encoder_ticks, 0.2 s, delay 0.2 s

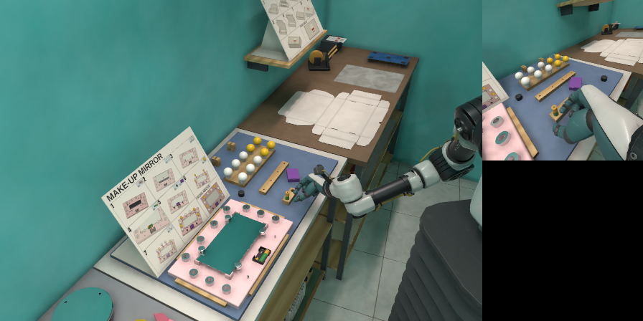R joints -26 32 98 -30 -58 149, 330 -515 77, 67 -14 -73, -19 -98 2, 13, tips 15 27 125, 15 66 126, 7 44 74, -10 40 66, -21 39 59. Torso joints 455. Base. Camera 630 515 1024, -8 -80 -60, -99 13 -3
1747,2414,3164,1702,1391,3742,13,15,27,125,15,66,126,7,44,74,-10,40,66,-21,39,59,455,0,0,2048

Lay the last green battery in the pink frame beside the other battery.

1774,2418,3115,1705,1376,3806,13,15,27,125,15,66,126,7,44,74,-10,40,66,-21,39,59,455,0,0,2048
